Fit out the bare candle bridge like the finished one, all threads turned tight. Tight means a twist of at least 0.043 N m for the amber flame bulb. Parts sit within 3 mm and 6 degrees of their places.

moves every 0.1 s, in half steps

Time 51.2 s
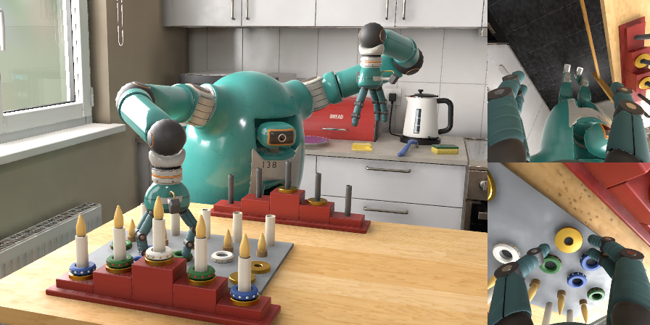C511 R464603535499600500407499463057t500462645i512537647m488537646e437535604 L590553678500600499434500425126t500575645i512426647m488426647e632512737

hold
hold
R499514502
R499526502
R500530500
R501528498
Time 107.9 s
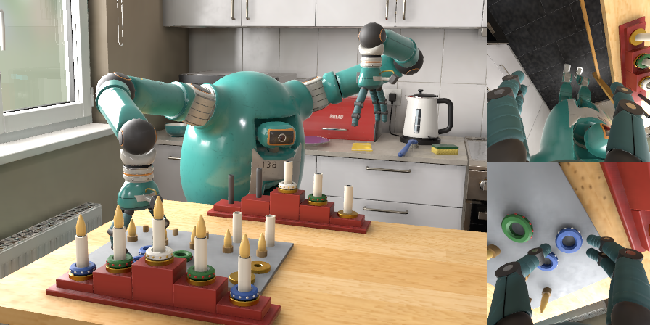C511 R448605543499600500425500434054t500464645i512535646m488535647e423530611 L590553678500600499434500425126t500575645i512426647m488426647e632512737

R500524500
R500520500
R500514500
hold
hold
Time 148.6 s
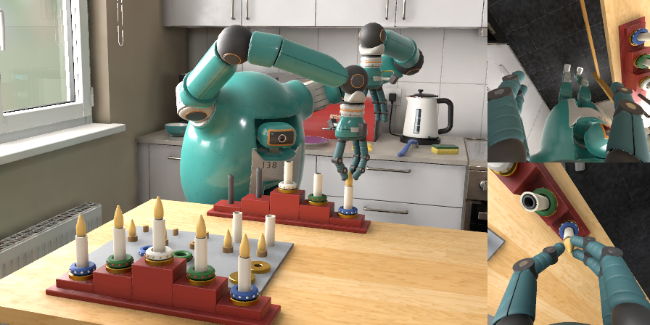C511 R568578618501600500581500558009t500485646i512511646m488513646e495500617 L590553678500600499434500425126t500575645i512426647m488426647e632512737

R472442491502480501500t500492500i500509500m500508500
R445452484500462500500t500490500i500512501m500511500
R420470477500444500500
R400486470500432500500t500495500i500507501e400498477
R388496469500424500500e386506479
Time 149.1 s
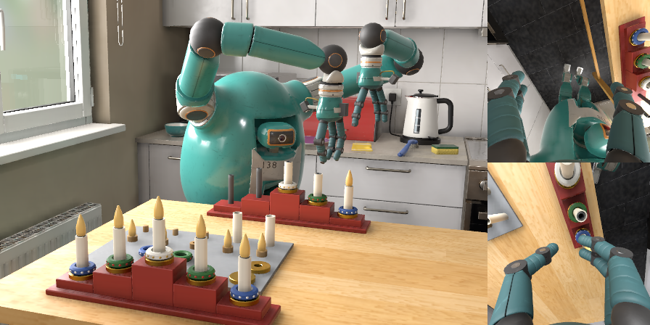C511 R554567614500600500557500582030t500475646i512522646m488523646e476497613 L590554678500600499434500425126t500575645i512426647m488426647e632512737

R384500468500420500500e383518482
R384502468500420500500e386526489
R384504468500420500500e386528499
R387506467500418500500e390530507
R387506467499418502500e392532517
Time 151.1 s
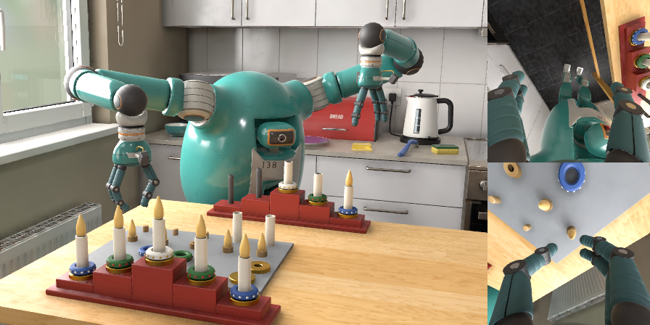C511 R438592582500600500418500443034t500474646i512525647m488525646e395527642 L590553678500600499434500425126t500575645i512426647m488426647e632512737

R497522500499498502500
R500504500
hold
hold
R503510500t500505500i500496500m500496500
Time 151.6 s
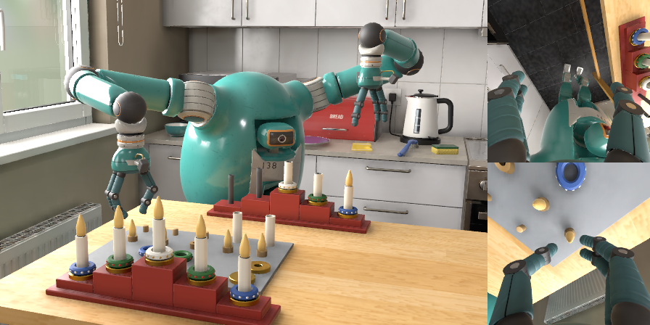C511 R437595581500600500418500442034t500474646i512525647m488525646e395527642 L590553678500600499434500425126t500575645i512426647m488426647e632513737

R503522500i500495500
R501530498t500505500i500495500m500495500
R500534500t500505500i500495500m500495500
R500532500t500505500i500495500m500495500
R500526500t500505500i500495500m500495500
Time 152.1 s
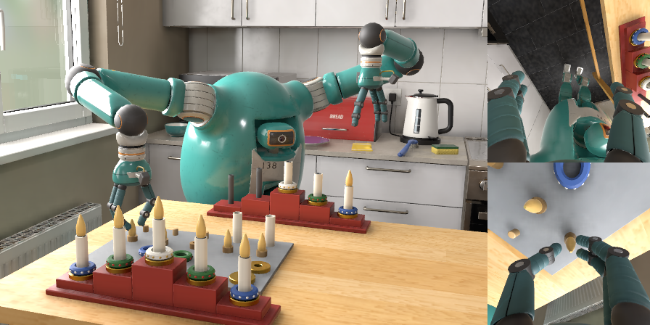C511 R438602581499600500418500442020t500481646i512518647m488518646e396526641 L590553678500600499434500425126t500575645i512426647m488426647e632513737

R500518500t500505500i500495500m500495500
R500512500t500505500i500495500m500495500
Rt500505500i500495500m500495500
Rt500501500i500495500m500498500
Rt500503499i500498499
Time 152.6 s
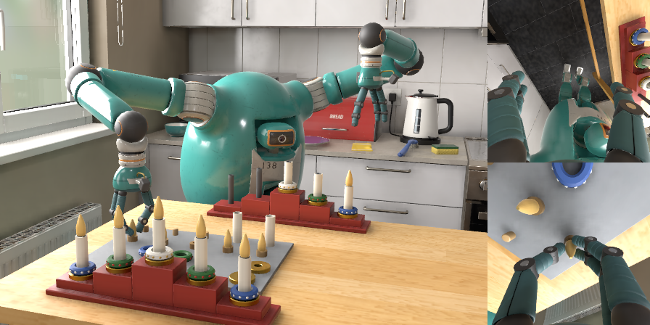C511 R438605581499600500418499442010t500486646i512513647m488514647e396526640 L590553678500600499434500425126t500575645i512426647m488426647e632513737

Rt500506497i500496498m500496498
Rt500506497i500497498m500497498
Rt500505498m500496499
R500498500
R500486500i500496499
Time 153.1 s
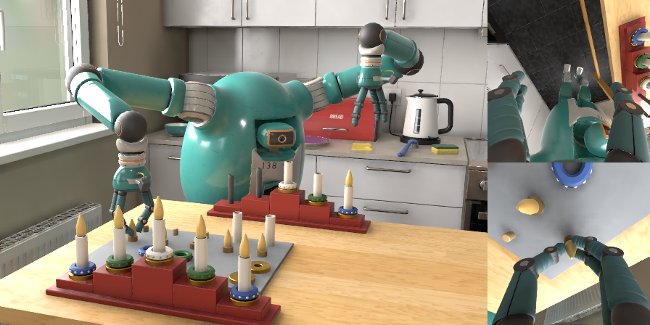C511 R438605581499600500418499442009t500487645i512512647m488514647e396526640 L590553678500600499434500425126t500575645i512426647m488426647e632513737

R503470500501498498500
R512448504501492498500e494506508
R523432510500486500500e495506506
R542430517500474500500e501502496
R564436525501460498500
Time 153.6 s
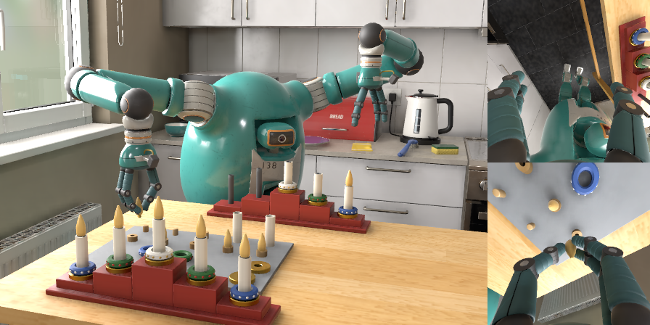C511 R441592583500600500423500436009t500487645i512512647m488513647e396527641 L590554678500600499434500425126t500575645i512426647m488426647e632512737

R584444531500446500500t500505498m500495498
R597454538502438501500t500506498i500495498
R607460541500432500500
R610468543501430498500
R612476544503430500500
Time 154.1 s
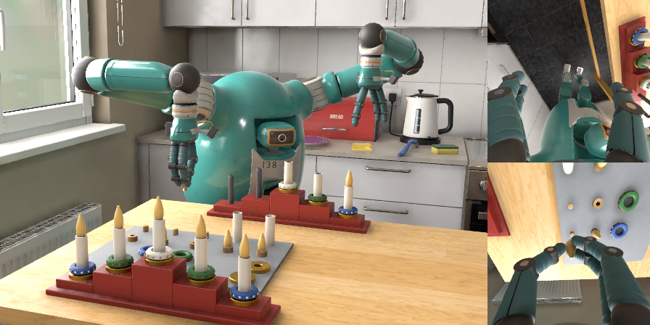C511 R470578594500600500476500403008t500487645i512512647m488513647e405520630 L590554678500600500434500425126t500575645i512426647m488426647e632512737

R612480544501428498500
R615484544501428498500
R615488544501428498500e591458449
R615490544501428498500
R615490544501428498500
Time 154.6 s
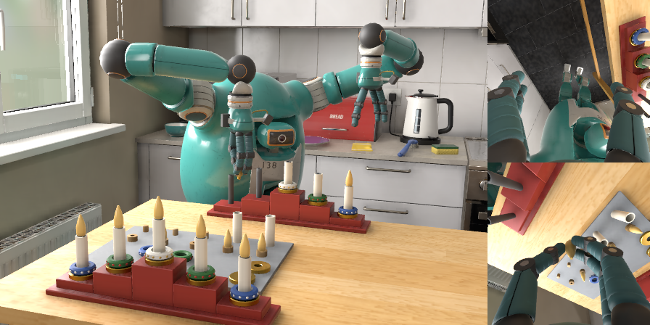C511 R498574605499600500538501407008t500487645i512512647m488513647e428509615 L590554678500600500434500425126t500575645i512426647m488426647e632513737

R614492545501428498500
R614496545501428498500e615472474
R615498544501428498500
R613498543501428498500
R604500541501434498500
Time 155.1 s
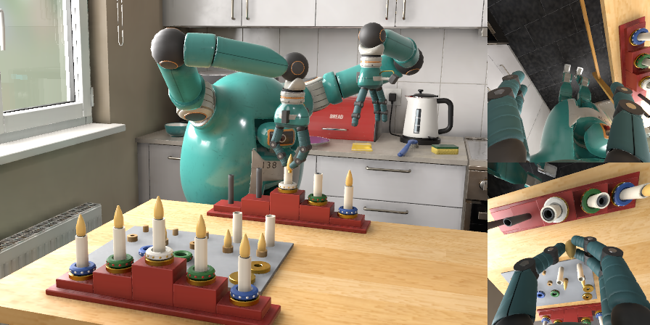C511 R533572619499600500591501459008t500487645i512512647m488513647e461504608 L590553678501600499434500425126t500575645i512426647m488426647e632512737

R591500536500442497500e593498503
R564502525500460497500
R536504515501476498500
R515504506501488498500
R504502501
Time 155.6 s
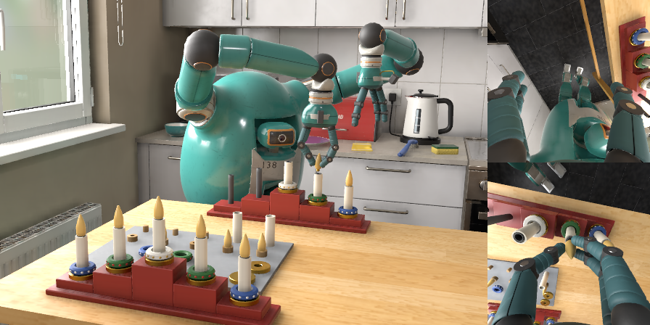C511 R549573625499600500600501492008t500487645i512512647m488513647e477504609 L590554678500600499434500425126t500575645i512426647m488426647e632512737

hold
hold
R500504497
R498506496
R498510496
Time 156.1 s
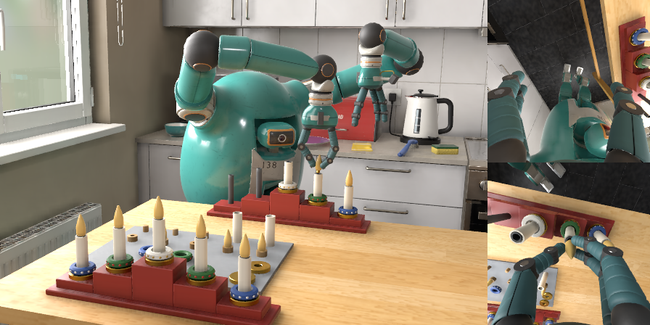C511 R549574624500600500600500492008t500487645i512512647m488513647e477505608 L590553678500600499434500425126t500575645i512426647m488426647e632512737

R500510497
R500508500
R498508499
hold
hold
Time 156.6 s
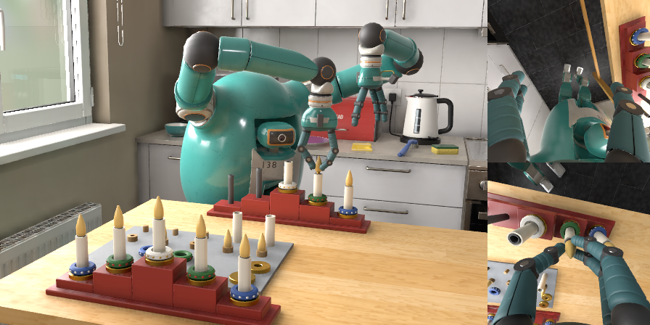C511 R549575625500600500600500492007t500487645i512512646m488512646e476505608 L590553678500600499434500425126t500575645i512426647m488426647e632512737

R498506499499550502500t500507497
R500506500499598502500t500509497i500494498m500495499e504480511
R500504500500614503500
R500504500500616503500i500494498e503478512
R503506500499618502500m500495498
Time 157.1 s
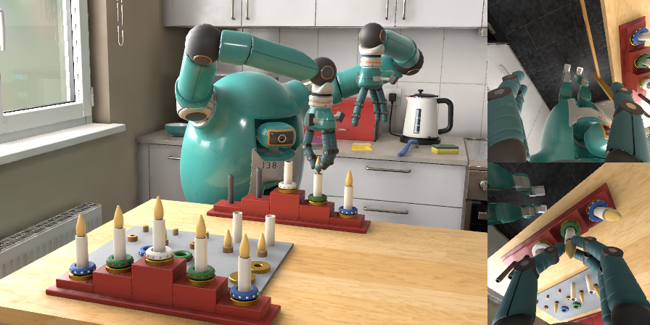C511 R549575625500600501556500417007t500487646i512511646m488512646e477501611 L590554678500600499434500425126t500575645i512426647m488426647e632513737

R503506500499618502500e505474516
R503504500500618500500
R503504500499618502500
R501506498500618503500e510474520
R502506497502618501500
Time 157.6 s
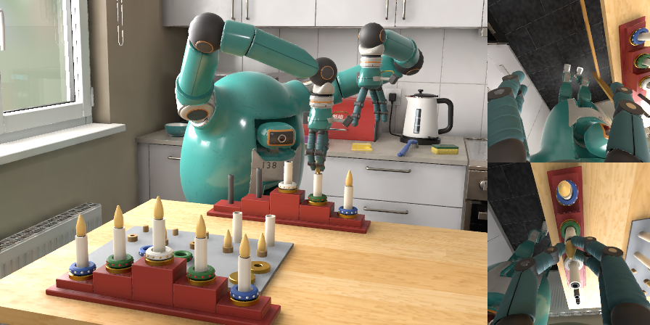C511 R550575625500600501451501413007t500488646i512511646m488512646e479494615 L590553678500600499434500425126t500575645i512426647m488426647e632512737

R502506497499616502500
R502506497499618502500e514472525
R502506497499618502500
R500506497499618502500e516470529
R500506497502618501500
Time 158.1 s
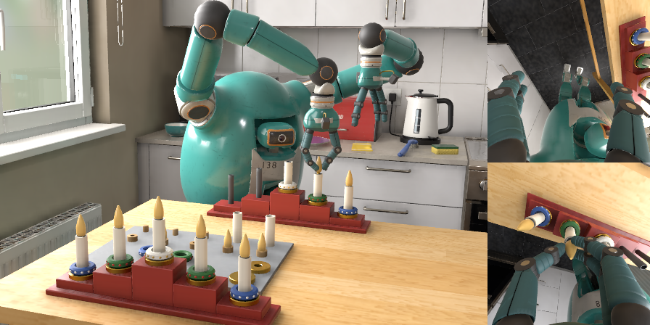C511 R550575624501600499400501504007t500488645i512512646m488512646e482486622 L590553678500600499434500425126t500575645i512426647m488426647e632512737

R500506497502616501500e519468532
R500506497500616503500
R498506499499618502500
R498506499499616502500e510486520
R498506499500612503500e508498506
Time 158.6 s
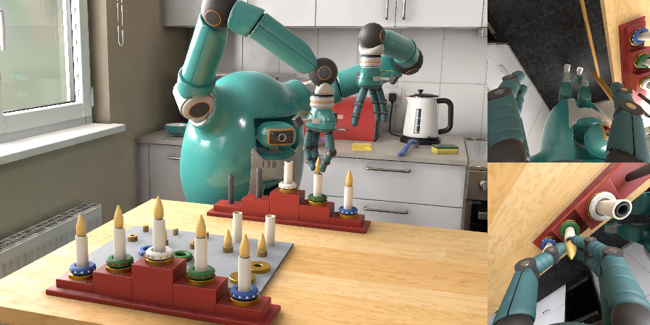C511 R550575624500600499457501590007t500488645i512512646m488512646e485480630 L590554678500600500434500425126t500575645i512426647m488426647e632512737

R497506500500612503500e501502498
R497504500499612502500e499498502
R497504500499612502500e500502497
R497504500499610502500e500502497
R499504502500578500500e496506492
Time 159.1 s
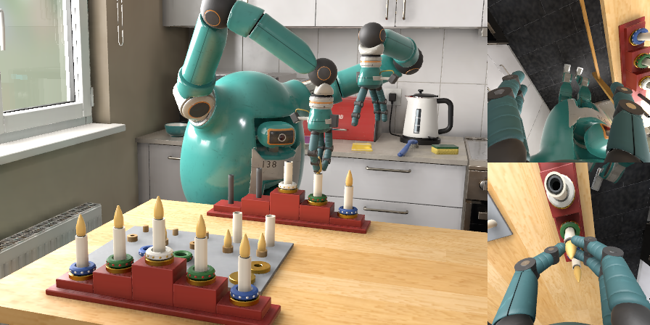C511 R549575624500600499554501584007t500488646i512512646m488512646e485480630 L590553678500600499434500425126t500575645i512426647m488426647e632512737

R500504500500532500500
hold
hold
R500500500
hold
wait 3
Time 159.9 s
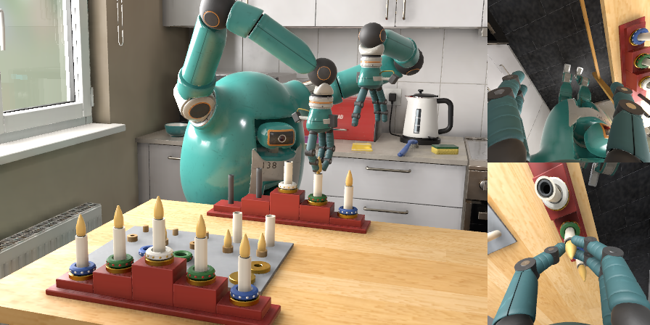C511 R549575624500600499559501580007t500488646i512512646m488512646e484480629 L590553678500600499434500425126t500575645i512426647m488426647e632512737

R500502500500494500500t500505498i500497499m500497499
R502504501500482500500t500501500i500499500m500499500e493516480
R503504500500446500500t500498500i500502500m500502500e482540451
R501504498501410498500t500497500i500503500m500503500
R502502497501394498500t500497499i500505500m500505500
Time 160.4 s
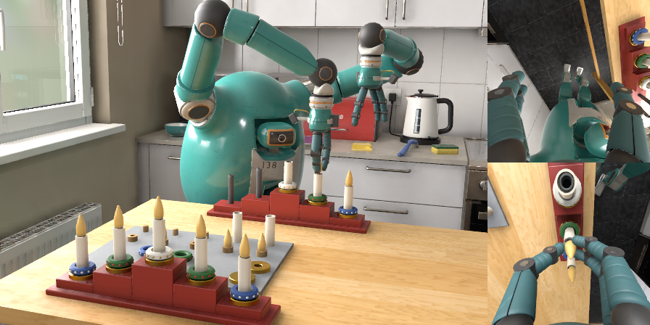C511 R549576624500600499534501594010t500486646i512513646m488513646e481486622 L590553678500600499434500425126t500575645i512426647m488426647e632512737

R503502500500390500500i500503500
R503500500500388500500m500503500
R502500501501388498500t500498500m500501500
R502500501501390498500
R502500501500390500500e493522482
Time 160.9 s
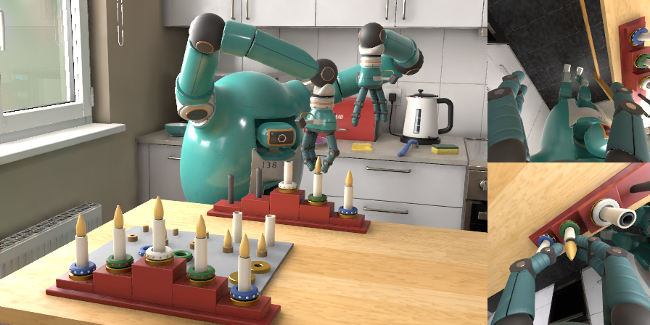C511 R550576624500600500435500576017t500483645i512517647m488517646e479495615 L590553678500600499434500425126t500575645i512426647m488426647e632512737

R502500501500390500500
R500500503501390498500
R500500503501390498500e495520486
R499502502501388498500
R498502503500388500500
